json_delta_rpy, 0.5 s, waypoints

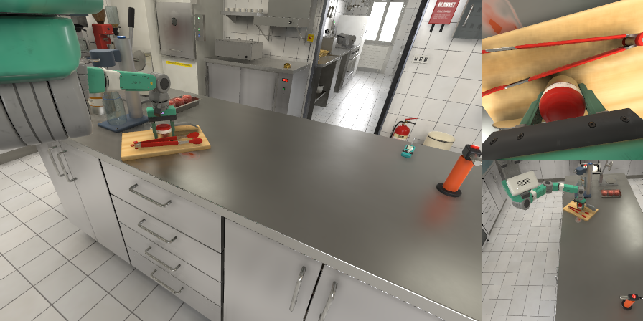R 5 624 39, 0 0 -100, -95 -32 0, 61. Base. Camera 262 -345 493, 7 85 -51, 100 -6 4

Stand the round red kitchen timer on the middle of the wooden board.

{"arm": {"position": {"x": -0.1, "y": 0.1, "z": 0.1}, "rotation": {"roll": 0.0, "pitch": 0.0, "yaw": -0.4}, "grip": 1.00}, "base": {"forward": 0.1, "left": 0.1, "turn_left": 0.0}}
